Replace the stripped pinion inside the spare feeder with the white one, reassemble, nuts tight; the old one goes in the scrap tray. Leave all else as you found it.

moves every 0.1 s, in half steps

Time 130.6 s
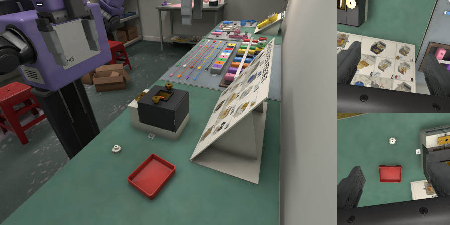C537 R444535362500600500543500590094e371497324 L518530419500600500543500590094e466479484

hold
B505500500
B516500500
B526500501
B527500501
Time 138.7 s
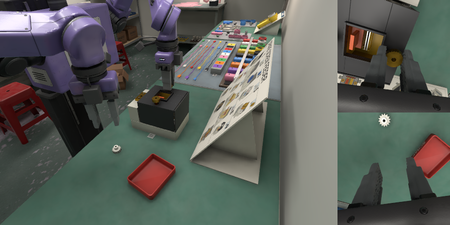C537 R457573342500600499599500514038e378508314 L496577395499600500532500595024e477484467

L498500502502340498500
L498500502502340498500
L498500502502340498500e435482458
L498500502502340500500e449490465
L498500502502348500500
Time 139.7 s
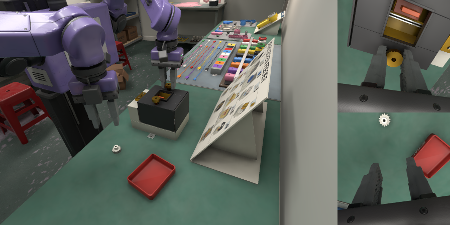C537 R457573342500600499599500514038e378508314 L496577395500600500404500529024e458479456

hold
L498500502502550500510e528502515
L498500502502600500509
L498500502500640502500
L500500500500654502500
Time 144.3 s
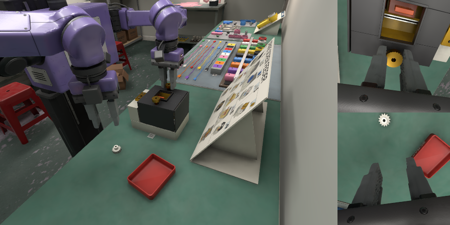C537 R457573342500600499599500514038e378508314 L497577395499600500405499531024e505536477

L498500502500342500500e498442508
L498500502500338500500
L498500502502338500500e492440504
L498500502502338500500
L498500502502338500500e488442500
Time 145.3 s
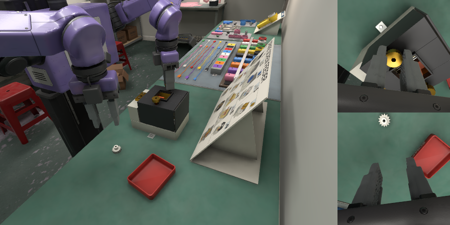C537 R457573342500600499599500514038e379508314 L497577395500600499523499403024e500512478

L496500500502338500500
L498500500502338500500e466438487
L498500500502338500500
L498500500500338500500e462444483
L498500500500338500500
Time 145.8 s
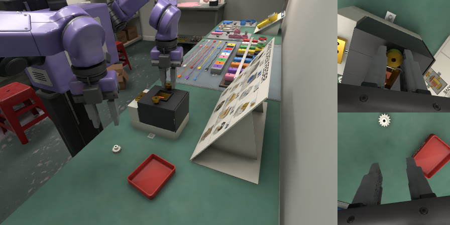C537 R457573342500600499599500514038e378508314 L497577395500600500599500489024e494500476

L498500500500338500500
L498500500500338500500e449444473
L500500500500338500500
L500500500500340500500
L500500500502340500500e439456466
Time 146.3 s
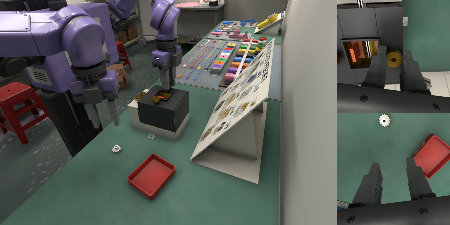C537 R457573342500600499599500514038e378508314 L496577395500600500553500585024e483488471

L500500500502340500500
L500500500502338500500
L500500500502338498500e431468458
L500500502502338498500
L500500502502340498500
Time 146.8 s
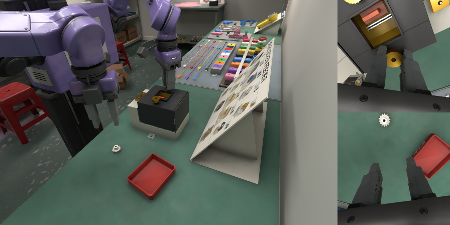C537 R457573342500600499599500514038e378508314 L496577395499600500446500584024e470481463

L500500502502340498500
L500500502502366500500e441492462
L500500502502414500500
L500500502502458500500
hold
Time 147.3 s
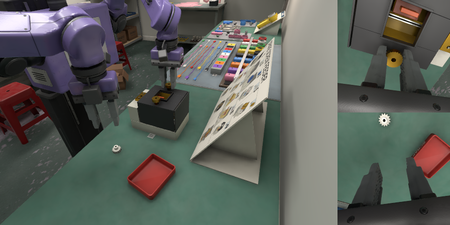C537 R457573342500600499599500514038e378508314 L496577395500600499404500529024e460479457

hold
hold
L500500502502550500510
L500500502502600500509e545506527
L500500502500640500500
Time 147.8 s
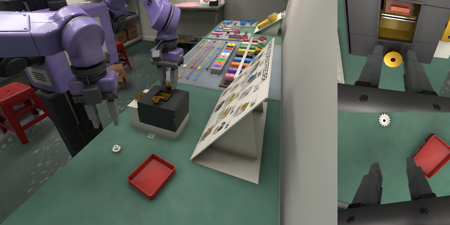C537 R457573342500600499599500514038e378508314 L496577395500600500417500556033e462479458

L500500502500656500500
L500500500500660500500e571524542
L500500500500660500500
L500500500500660500500
L502500500500660502500e569540538
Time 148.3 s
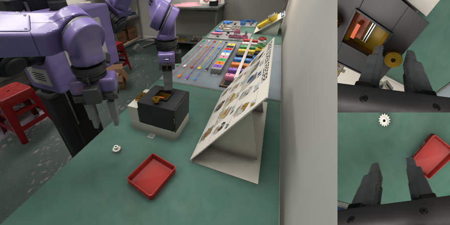C537 R457573342500600499599500514038e378509314 L496577395500600500502500600033e475484467

L500500500500660502500
L502500500500660500500e567550534
L500500500500660500500
L500500500500660500500e557556528
L500500500500660500500
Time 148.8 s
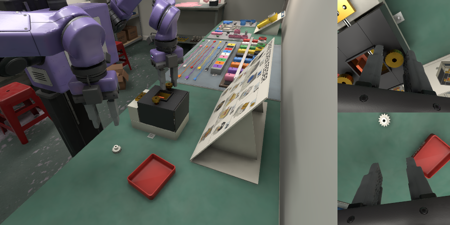C537 R457573342500600499599500514038e378508314 L496577395500600500595500532033e488493473

L502500500500660500500e549562523
L502500500500660500500
L500500500500660502500e540564517
L500500500500662502500
L500500500500662500500e534564511
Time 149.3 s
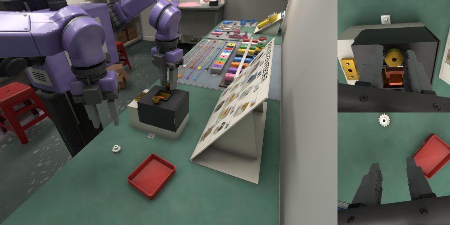C537 R457573342500600499599500514038e378509314 L496577395500600500570500428033e497505477

L500500500500662500500
L500500500500660500500e526562507
L500500500500660500500
L500500500500660500500e520566503
L500500500500660500500
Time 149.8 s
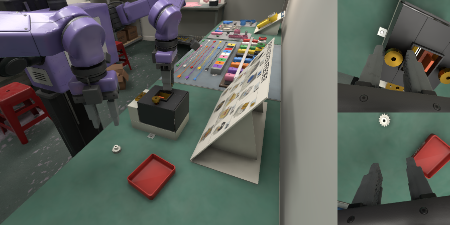C537 R457573342500600499599500514038e378508314 L496577395500600500466500406033e502517478

L500500500500660502500
L500500500500660502500e510558498
L500500500500662502500
L500500500500662500500e508568498
L500500500498662500500
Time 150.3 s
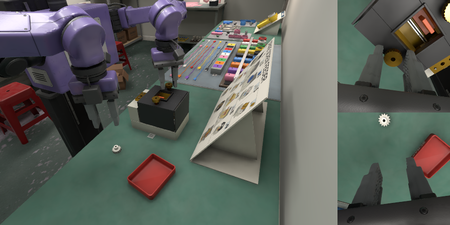C537 R457573342500600499599500514038e378509314 L496577395500600500401500490033e504529478

L500500500500660500500
L500502500500652500500e500556492
L500500500500610500500
L500500500500564500500
hold
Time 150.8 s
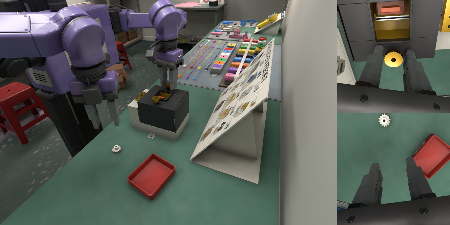C537 R457573342500600499599500514038e378509314 L496577395500600500423500564033e504539476

hold
hold
hold
L500502500500498500467
hold
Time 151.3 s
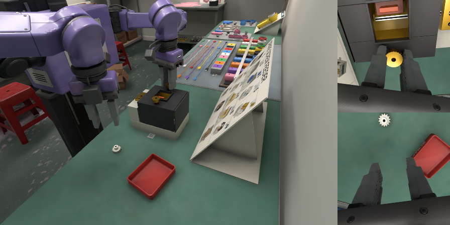C537 R457573342500600499599500514038e378509314 L497577395500600500425500566024e504540476

hold
hold
L498500500500474500500
L498500500500426500500
L498500500500380500500e500456508
L498500500500354500500
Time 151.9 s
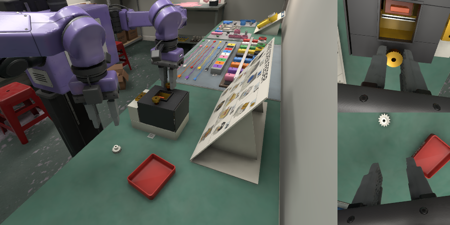C537 R457573342500600499599500514038e378509314 L497577395500600500413500549024e505536477

L498500500500342500500e496442508
L498500500500340500500
L498500500500338500500e492442506
L498500500500338500500
L498500500500338500500e488444504
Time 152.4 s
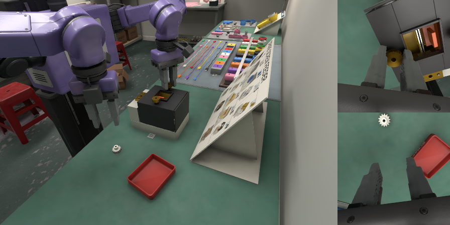C537 R457573342500600499599500514038e378509314 L497577395500600500422500437024e503524478

L498500500500338500500
L498500500500338500500
L498500500500338500500e478438497
L498500500500338500500
L498500500500338500500e474442493
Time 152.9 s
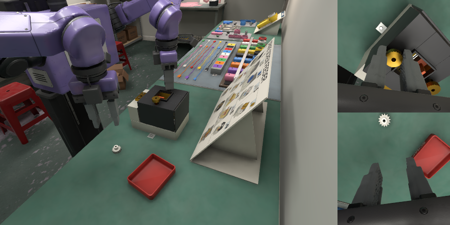C537 R457573342500600499599500514038e378509314 L497577395500600500512500401024e499511478

L498500500500338500500
L498500500500340500500e466440487
L498500500502340500500
L498500500502338500500e457442481
L498500500502338500500
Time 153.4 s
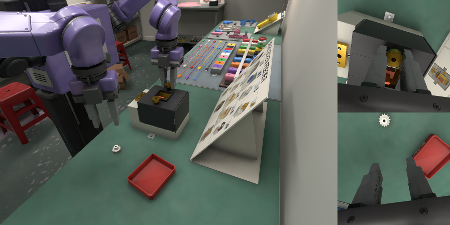C537 R457573342500600499599500514038e378509314 L497577395500600500598500478024e492499476

L498500500500338500500e451446475
L498500500500340500500
L498500500500340500500e443450470
L500500500502338500500
L500500500502338500500e437456464
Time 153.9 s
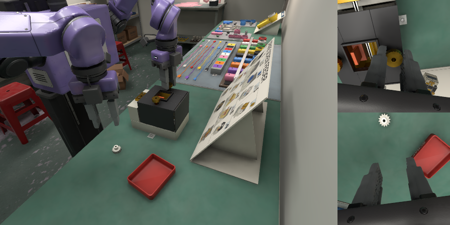C537 R457573342500600499599500514038e378509314 L496577395500600500562500578024e482488470

L500500500502338500500
L500500500502340498500
L500500500502340498500e431472460
L500500502502340498500
L500500502502338500500
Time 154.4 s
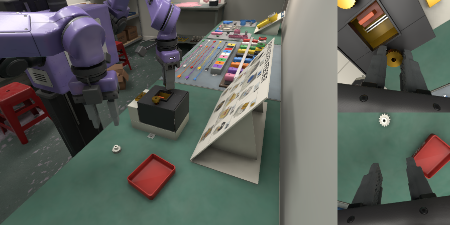C537 R457573342500600499599500514038e378509314 L496577395500600500456500590024e468481463

L500500502502338500500
L500500502502366500500
L500500502502414500500
hold
hold
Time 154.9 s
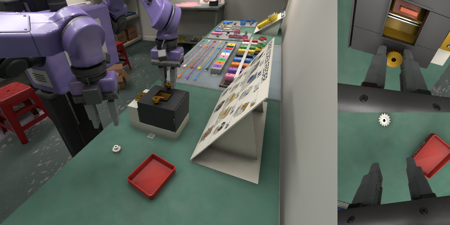C537 R457573342500600499599500514038e378509314 L496577395499600500405500530024e457480456

hold
hold
L500500502502550500510e526502515
L500500502502600500509
L500500500500640500500
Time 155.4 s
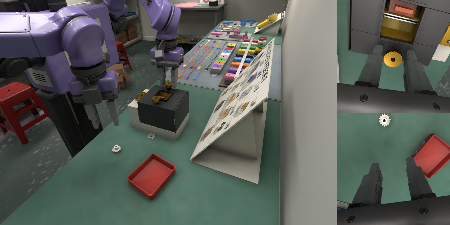C537 R457573342500600499599500514038e378509314 L496577395500600501412499548033e460480458

L500500500500654500500e569514542
L500500500500658500500
L500500500500660502500
L500500500500660502500
L500500500500660502500e571538540
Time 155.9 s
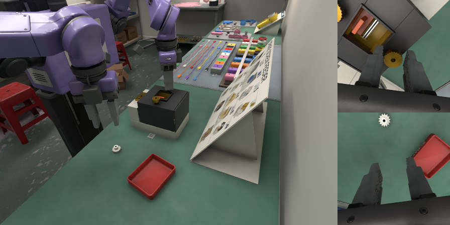C537 R457573342500600499599500514038e378509314 L496577395500600501502499600033e474484466

L500500500498660500500
L500500500498660500500
L502500500500660500500e563550534
L500500500500660500500
L502500500500660500500
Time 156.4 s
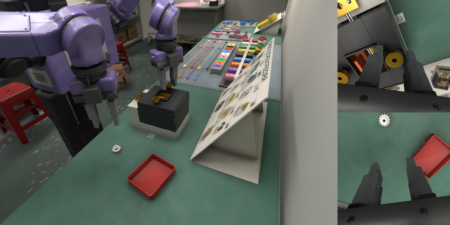C537 R457573342500600499599500514038e378509314 L496577395500600500585500552033e487493473

L502500500500660500500e551560523
L500500500500662500500
L500500500500662500500e544564517
L500500500500660500500
L500500500500660500500e536564511
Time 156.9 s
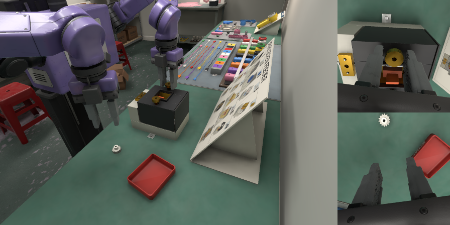C537 R457573342500600499599500514038e378509314 L496577395500600500577500436033e496505477

L500500500500660500500
L500500500500660500500e528566507
L500500500500660500500
L500500500500660500500e522566505
L500500500500662500500
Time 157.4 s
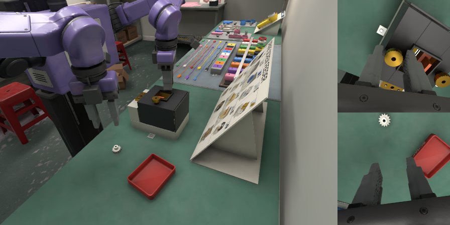C537 R457573342500600499599500514038e378509314 L496577395500600500477500403033e502517479

L500500500500662500500
L500500500500662502500e512560498
L500500500500660500500
L500500500500660500500e508564492
L500500502500660500500
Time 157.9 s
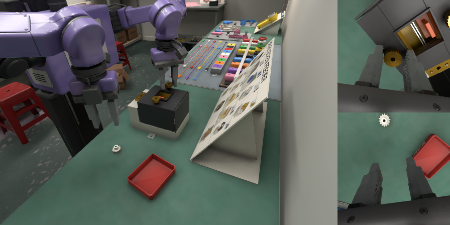C537 R457573342500600499599500514038e378509314 L496577395500600500402500479033e504529478

L500500500500660500500e504566492
L500500500500652500500
L500500500500612500500
hold
L500500500500526500500
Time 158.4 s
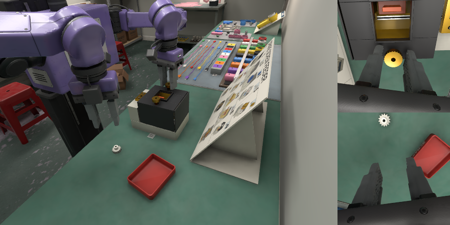C537 R457573342500600499599500514038e378509314 L496576395500600500423500564033e504539477

hold
hold
hold
hold
L500500500500498500467
hold
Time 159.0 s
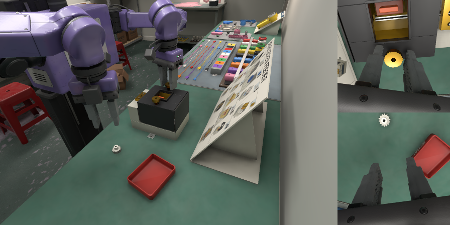C537 R457573342500600499599500514038e378509314 L496577395500600500425500567033e504539476

hold
L500500502500500500500
L498500502500474500500
L498500502500426500500e500474504
L498500502500380500500
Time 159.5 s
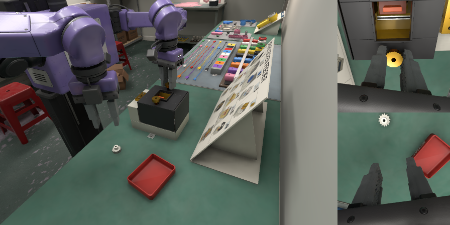C537 R457573342500600499599500514038e378509314 L496577395500600500421500561024e505538477

L498500502500354500500e498446506
L498500502500342500500
L498500502500340500500e494440504
L498500502500338500500
L498500502502338500500e490444504
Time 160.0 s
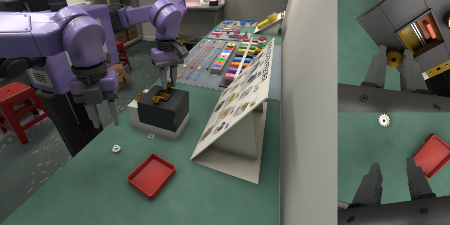C537 R457573342500600499599500514038e378509314 L497577395500600500410500456024e504526478

L498500502502338500500
L498500502502338500500e484440498
L498500500500336500500
L498500500500336500500e478438497
L496500500500338500500
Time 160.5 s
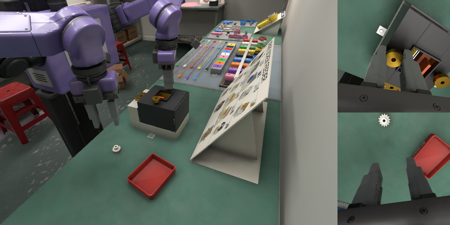C537 R457573342500600499599500514038e378509314 L497576395500600499501499400024e501514479

L498500500500338500500e474442491
L498500500500338500500
L498500500500338500500
L498500500500338500500e462440483
L498500500500338500500
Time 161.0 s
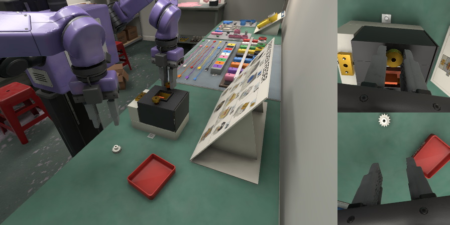C537 R457573342500600499599500514038e378509314 L497576395500600500590500457024e494501477

L498500500500338500500e455444479
L498500500500338500500
L498500500500338500500
L500500500500338500500e443450470
L500500500500340500500
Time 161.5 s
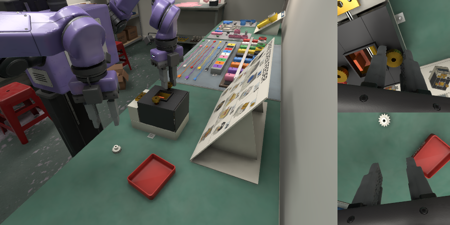C537 R457573342500600499599500514038e378509314 L496576395500600500578500563024e484490472

L500500500500340500500
L500500500500340500500e435462462
L500500500502338500500
L500500500502338500500
L500500502502338498500e431476458
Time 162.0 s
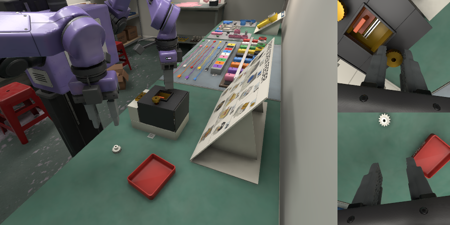C537 R457573342500600499599500514038e378509314 L496576395499600500477500597024e471482464

L500498502502340498500
L500494502502340498500
L500492502502366498500
L500492502500414500500
hold
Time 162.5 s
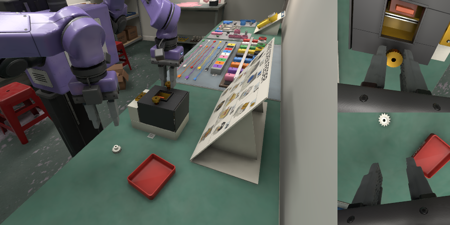C537 R457573342500600499599500514038e378509314 L496576395500600501406500534024e458479457

L500496502500486500500
hold
hold
hold
L502478502500504500500
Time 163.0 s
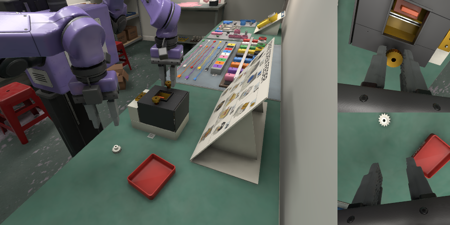C537 R457573342500600499599500514038e378509314 L496575395500600500404500528024e457479456

R502496504 L508460508500510500500
R510484514 L533462527500532500500
R527468529 L561484550500554500500e553498553
R552458557 L586518570500572500500
R576456582e589440542 L598544577500582502500
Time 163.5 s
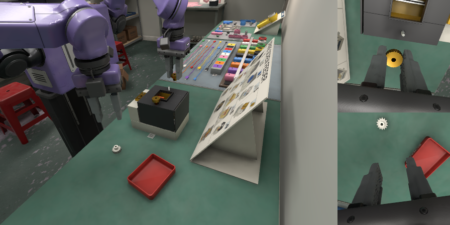C537 R459570344500600500599500514038e382505316 L502570399500600500411500546024e463478463

R593464601502500500500e610440553 L600564579500586500500
R601474609e620450563 L598572579500586500500
R601488609e620460569 L594576575500586500500
R595500603e614476569 L592580575500588500500
R576512586e594490555 L592584573500588500500
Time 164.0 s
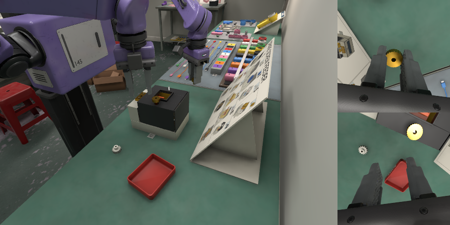C537 R477564364500600500599500513038e406495328 L522583415499600500452499588024e482487475

R556522562 L590586572500586500500
R531520535 L584588568500584500500
L576586562500580498500
R504504504 L559578548500568498500
L541566533500552498500
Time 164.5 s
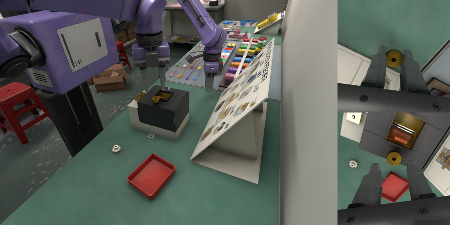C537 R486567374500600500599500513038e415495334 L540602430499600500513500599024e496502484

L522550517
L510538508500516500500
L502524502
hold
hold
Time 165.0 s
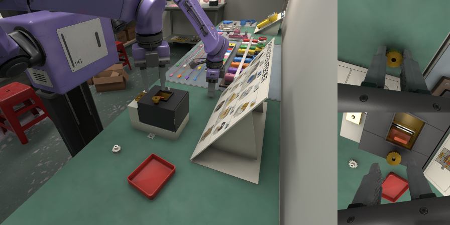C537 R486567374500600500599500514038e415495333 L543610432500600500527500596024e498507484

hold
R500502500500502500500
hold
R500500500
hold
R502508500
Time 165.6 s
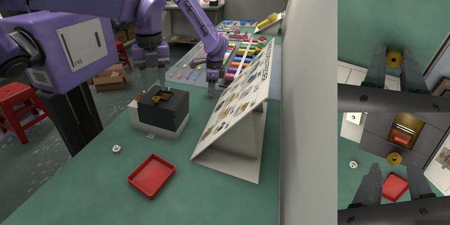C537 R486567374500600500599500513038e414494334 L543610432500600500527500596024e499507484

R502524500
R502538500
R502546500e514518494
R502544500e514520494
R502538500
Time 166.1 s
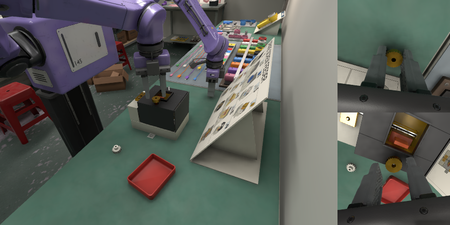C537 R486574374500600500599500513038e416497333 L543610432500600500527500596024e499507484

R500528500
hold
R500508500
hold
hold
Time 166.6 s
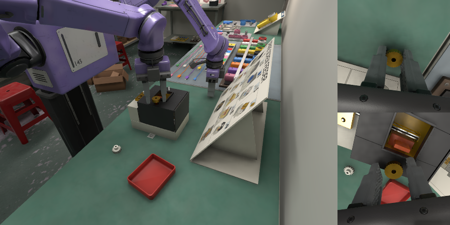C537 R486577374500600500599500513038e417498332 L543610432500600500527500596024e498507484

hold
R500500500500500500462 L498504500500498500540
L498504500500498500540
L500502498500500500531
L500498498
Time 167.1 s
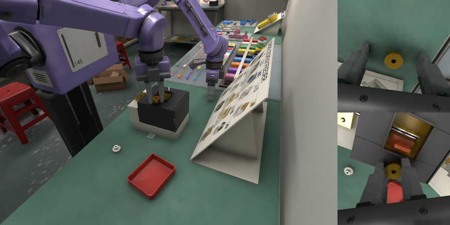C537 R486577374500600500599500513024e417498332 L543610432500600500527500596076e498507484

hold
hold
R502500500500492500500 L500496500
R502500500500450500500e504520486 L498476500500506500500e498492514
R502500500500402500500 L494450500500520500500
R502500500500364500500e507552468 L478420499500554500500
